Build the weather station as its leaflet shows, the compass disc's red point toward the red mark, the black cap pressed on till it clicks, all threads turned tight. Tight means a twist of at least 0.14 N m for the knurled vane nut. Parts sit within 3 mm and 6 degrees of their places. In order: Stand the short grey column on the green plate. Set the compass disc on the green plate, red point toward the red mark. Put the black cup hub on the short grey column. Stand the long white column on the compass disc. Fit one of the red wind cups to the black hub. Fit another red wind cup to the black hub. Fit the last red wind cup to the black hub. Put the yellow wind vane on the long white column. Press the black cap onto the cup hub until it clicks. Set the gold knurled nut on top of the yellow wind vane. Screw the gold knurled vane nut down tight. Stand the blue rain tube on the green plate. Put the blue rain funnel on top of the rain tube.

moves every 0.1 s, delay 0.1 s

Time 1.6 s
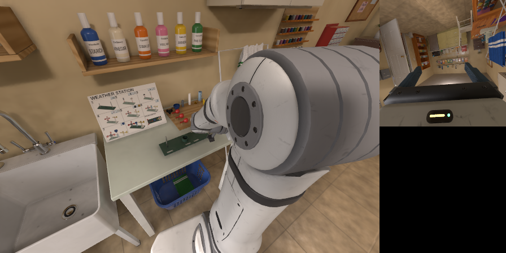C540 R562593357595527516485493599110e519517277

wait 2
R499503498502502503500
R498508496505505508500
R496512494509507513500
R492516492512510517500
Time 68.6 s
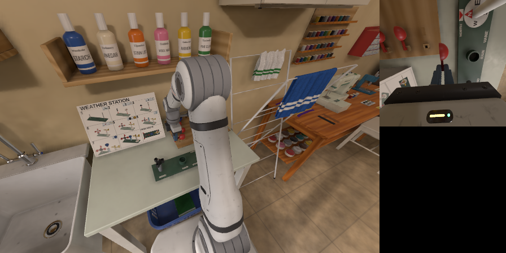C540 R473640383500600501541500409007e503525312

R480487446
R482491452499501500500
R485495460
R489500472
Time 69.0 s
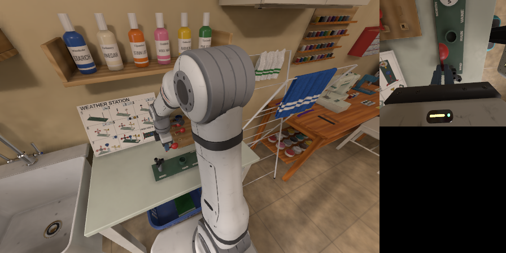C540 R466635364501600501541501409007e505521299

R493504482
R497504492500500500500
hold
hold
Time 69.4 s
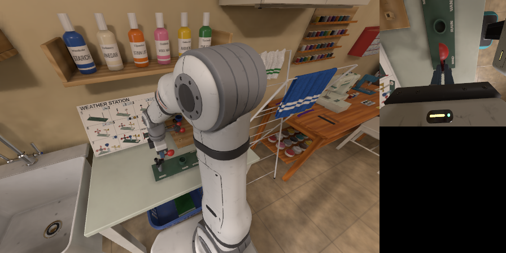C540 R463636355501600501540500409007e505520295

hold
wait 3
R500503500
R500507500499500500500
R500507500
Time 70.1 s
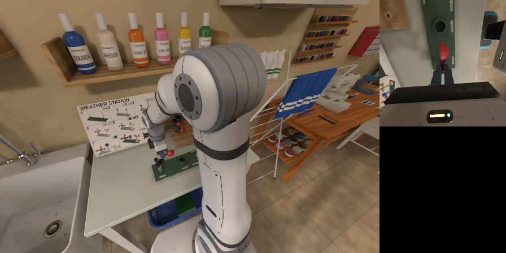C540 R463637355501600500541500409007e505520296

R500505501
R500503500
hold
hold
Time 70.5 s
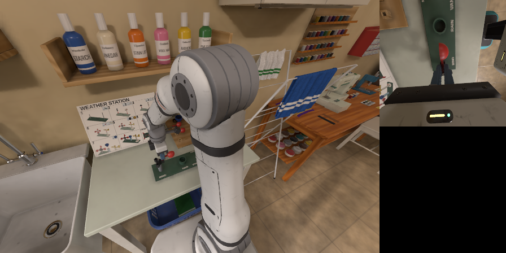C540 R463639355501600500540499409007e504520297

hold
R500502500
R500505500
R500507500
R500506500
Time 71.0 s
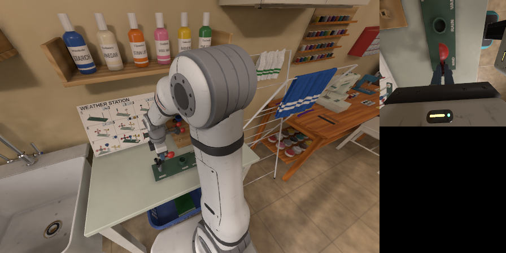C540 R463640355501600500540499409007e504521298

R500503500
R500501499
hold
hold
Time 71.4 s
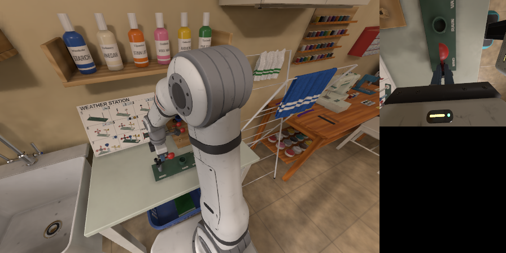C540 R463642355501600500540499409007e503521298

R500501500500500500510
R500501500500500500509
hold
hold
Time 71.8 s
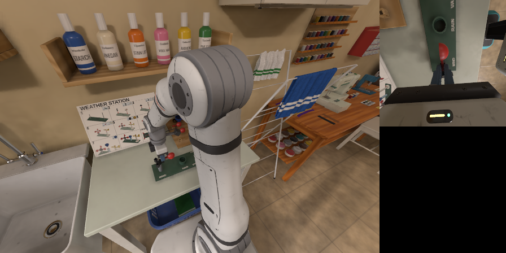C540 R463642355501600500540500409010e503521298

hold
hold
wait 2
R500492500
R501484502500500500509
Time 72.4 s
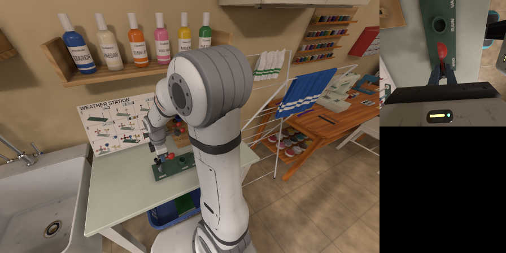C540 R463641355501600500540499409016e503521298

R503477512
R504476525
R507484542500499500500
R509494555
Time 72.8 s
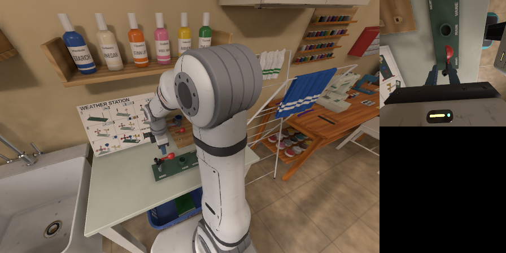C540 R464632363501600500541500409025e505520297

R510503561
R511508561
R511513559
R510517558
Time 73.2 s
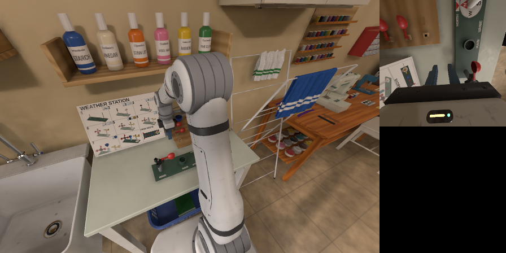C540 R469634389501600499541499409025e502526313

R510522557501499501500
R509525555
R508525546
R506524537
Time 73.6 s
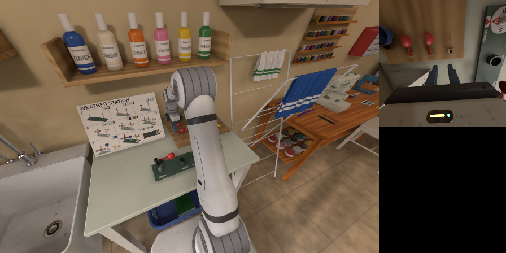C540 R473643413500600499542499409025e499538333

R504520524
R502515513
R500508505
hold
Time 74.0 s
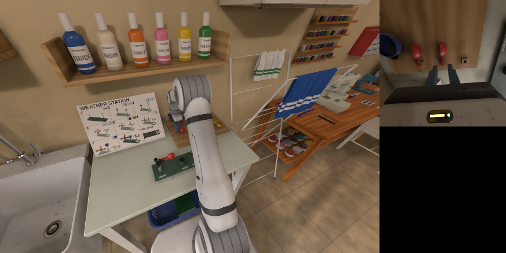C540 R474651422500600500542500409025e499547344

R500500500
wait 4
R500509500
R500517500
R500518500
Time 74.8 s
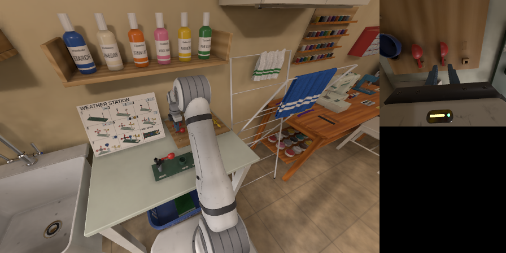C540 R474653422500600500542500409025e498547345

R500512499
R500506499500500500500
hold
hold
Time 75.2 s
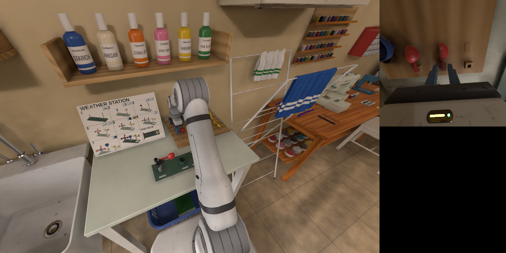C540 R474659422500600500542500409025e498550347

R500500500500500500475
hold
hold
hold
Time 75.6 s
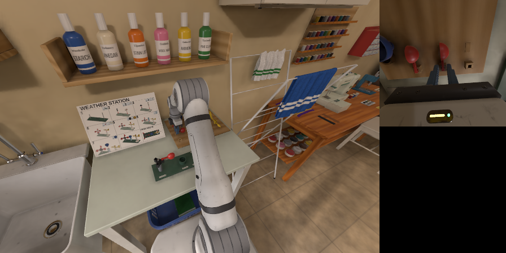C540 R474659422500600500542500409015e498550347

hold
hold
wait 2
R500492500
R500484499500499500500
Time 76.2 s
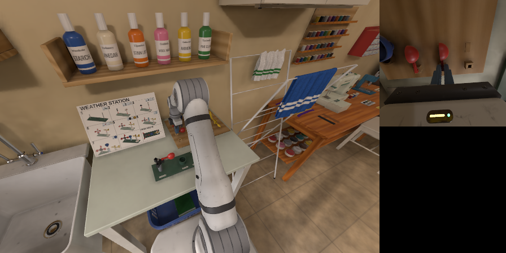C540 R474659422500600500542500409007e498550347

R500480497500495500500
R499481494500490500500
R497482487500482500500
R495483480500474500500
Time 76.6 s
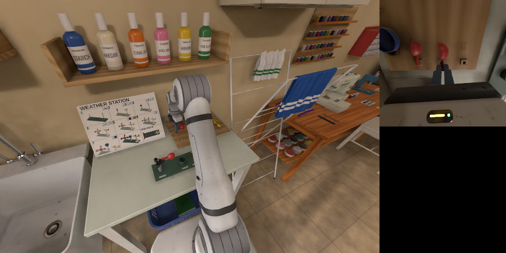C540 R474651420500600500552500415007e498546343

R495485476500470500500
R495487476500468500500
R495489477499466500500
R495490477499466499500
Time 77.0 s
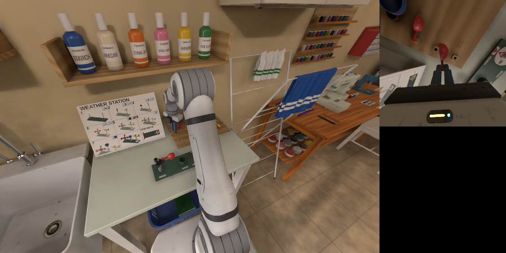C540 R472644410500600501585500447007e499539335

R495491478500466500500
R496491479500466500500
R496491480500465500500
R495492481500465500500
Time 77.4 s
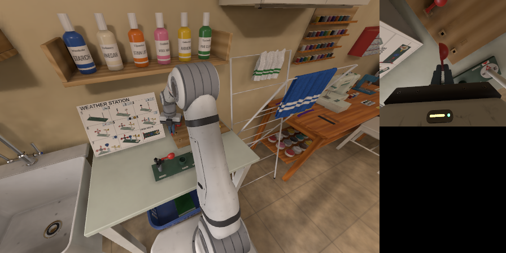C540 R469640400500600501600500503007e499532325

R495493481500465500500
R496494481499465500500
R496493481500465500500
R496494481500465500500
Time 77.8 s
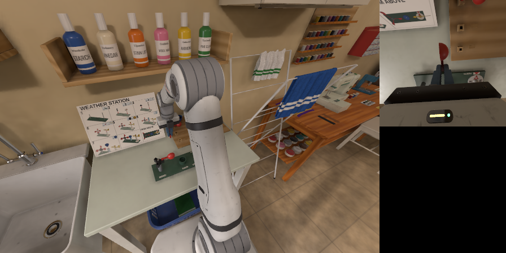C540 R467637391500600501584500554007e500529319

R496494481500465500500
R496494482500465500500
R496494482500465500500
R496494481500465500500
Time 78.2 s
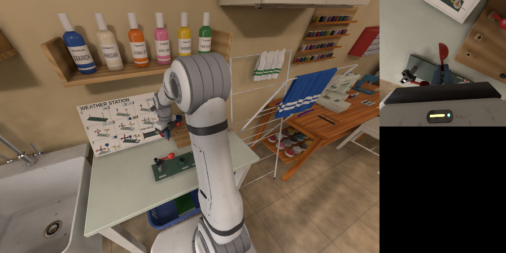C540 R466635384499600501551500586007e501526314

R495495481500465500500
R495495481499465500500
R496495481499465500500
R496495480500465500500
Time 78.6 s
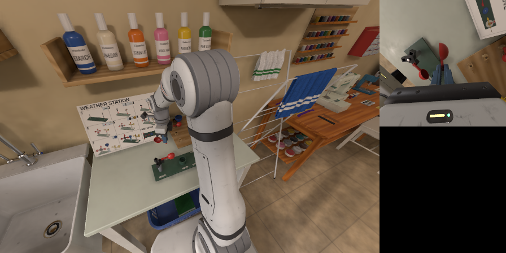C540 R464632376499600500500500600007e502524308

R496496480500465500500
R496496480500466500500
R495496479500466500500
R495496478500465500500
